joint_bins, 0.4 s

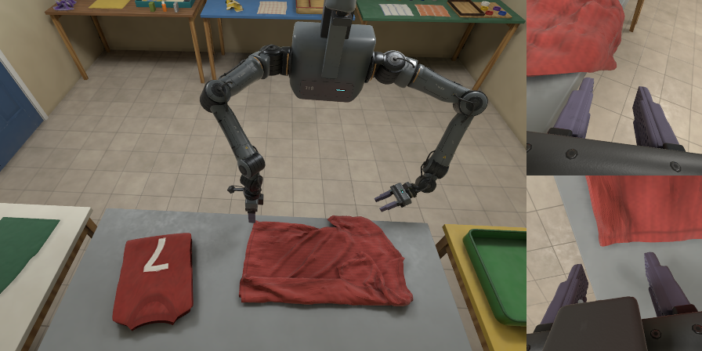R joints 94 35 -125 87 -55 2 48, 538 -262 872, 7 0 -100, 99 7 7, 65. L joints 64 73 -123 94 6 36 -135, 385 305 826, 27 -82 -51, -95 -31 0, 45. Torso joints 461. Base. Camera 1213 -123 1937, -64 -9 -76, -13 99 0

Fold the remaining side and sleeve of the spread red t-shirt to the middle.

128 128 128 128 128 128 128 176 81 108 141 101 184 129 150 121 128 128 128 128
